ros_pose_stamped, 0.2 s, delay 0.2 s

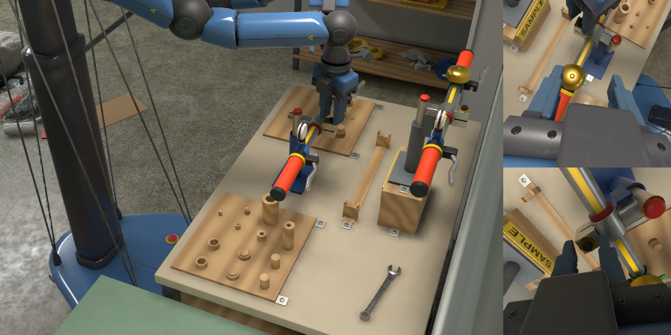R 672 -3 208, 0 0 -100, -93 38 0, 30. L 610 119 307, 20 -59 -78, -95 -32 0, 58. Base. Camera 1016 -1218 1088, -32 70 -64, 91 40 -1
right_pose: {position: {x: 0.6723, y: -0.0031, z: 0.2079}, orientation: {x: 0.558, y: -0.830, z: 0.000, w: 0.001}}
right_gripper: {position: 0.0298}
left_pose: {position: {x: 0.6101, y: 0.1194, z: 0.3073}, orientation: {x: 0.767, y: -0.552, z: 0.266, w: 0.192}}
left_gripper: {position: 0.0580}
base: {forward: 0.0000, left: 0.0000, turn_left: 0.000}

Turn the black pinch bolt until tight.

right_pose: {position: {x: 0.6677, y: -0.0171, z: 0.2459}, orientation: {x: 0.549, y: -0.834, z: 0.012, w: -0.048}}
right_gripper: {position: 0.0698}
left_pose: {position: {x: 0.6101, y: 0.1191, z: 0.3073}, orientation: {x: 0.767, y: -0.552, z: 0.266, w: 0.192}}
